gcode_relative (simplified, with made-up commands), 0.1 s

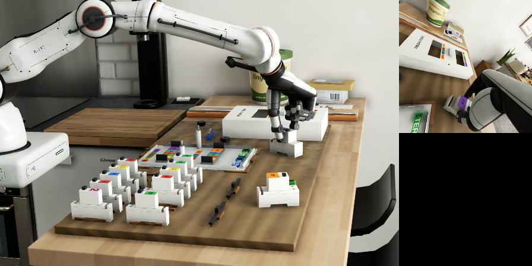R 830 191 77, 0 0 -100, 54 84 0, 15, tips 21 40 176, 21 91 178, 9 62 97, -14 57 87, -30 57 78. Base. Camera 1034 -1577 544, -24 94 -25, 97 24 -4

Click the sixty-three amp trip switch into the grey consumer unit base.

G91 G1 X0.0 Y0.0 Z0.0 A0.0 B0.0 C0.0 S0.0
M100 (middle) 0.1 -0.1 -1.5
M100 (ring) -0.5 0.5 -1.2
M100 (little) -0.1 0.3 -1.0
